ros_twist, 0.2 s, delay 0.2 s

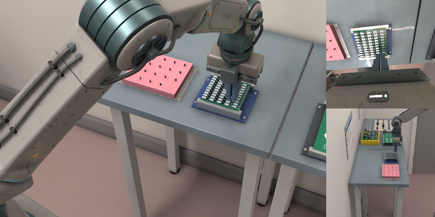R 610 -174 862, 0 0 -100, 15 -99 0, 3. Camera -48 -481 1651, 52 40 -76, 56 -83 -5

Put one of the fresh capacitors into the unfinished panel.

twist: {linear: {x: 0.000, y: 0.001, z: -0.012}, angular: {x: 0.00, y: 0.00, z: 0.00}}
gripper: {position: 0.000}
